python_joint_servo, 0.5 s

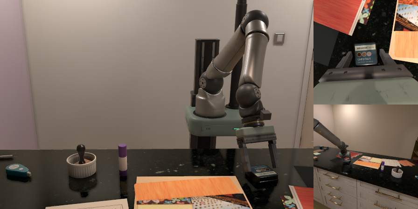R joints -31 38 -38 105 67 29 115, 652 48 34, 46 12 -88, 24 -97 0, 84. Torso joints 516. Camera 1498 -285 476, -96 1 -28, 1 100 0
arm.servo_j([-0.536, 0.666, -0.655, 1.826, 1.164, 0.503, 2.007])
arm.gripper.move(0.084)
torso.move(0.516)

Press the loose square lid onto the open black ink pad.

arm.servo_j([-0.660, 0.525, -0.810, 1.850, 0.957, 0.600, 2.184])
